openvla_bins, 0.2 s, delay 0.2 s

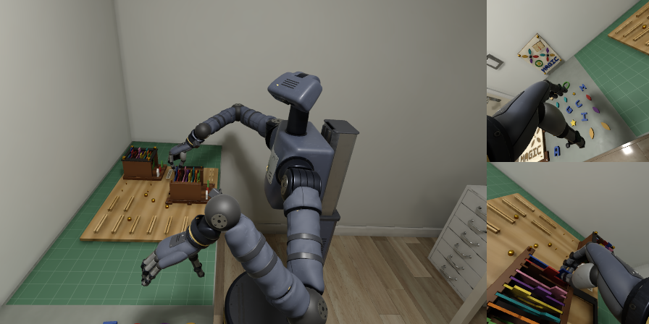R -313 29 1275, -15 89 43, -99 -10 -12, 0, tips 14 40 125, 24 55 125, 5 55 125, -10 43 56, -22 42 51. L -160 261 637, -7 88 46, 100 4 7, 96, tips 15 12 123, 21 -106 124, 4 -106 125, -13 -107 122, -28 -104 102. Base. Camera 784, 7 -88 -46

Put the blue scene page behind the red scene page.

128 128 128 128 128 128 36 128 124 128 128 132 128 128 132 128 128 126 130 128 126 131 128 128 128 128 128 128 255 128 128 128 128 128 128 128 128 128 128 128 128 128 128 128 128 128 128
